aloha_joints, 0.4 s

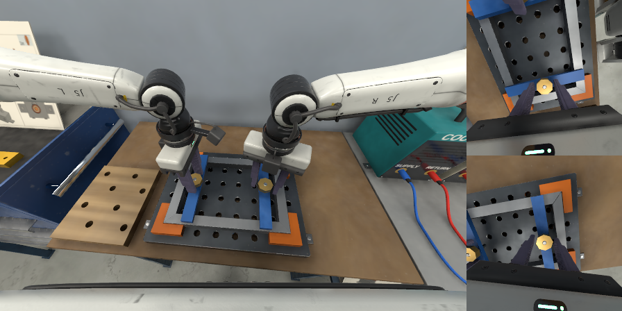R joints 106 30 -105 118 -81 78 -72, 365 -89 928, 0 0 -100, -39 -92 0, 50. L joints 109 33 -109 116 -79 76 -21, 381 110 929, -1 0 -100, -99 17 1, 50. Torso joints 352. Base. Head 0 50. Camera 147 0 1316, 64 0 -77, 0 -100 0
[1.898, 0.573, -1.896, 2.024, -1.377, 1.327, -0.362, 0.39, 1.845, 0.526, -1.826, 2.060, -1.417, 1.360, -1.259, 0.39, 0.352, 0.000, 0.000, 0.000, 0.001, 0.872]

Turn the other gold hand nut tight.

[1.925, 0.560, -1.926, 2.019, -1.356, 1.308, 0.287, 0.08, 1.808, 0.537, -1.786, 2.062, -1.436, 1.391, -1.911, 0.08, 0.351, 0.000, 0.000, 0.000, 0.001, 0.872]
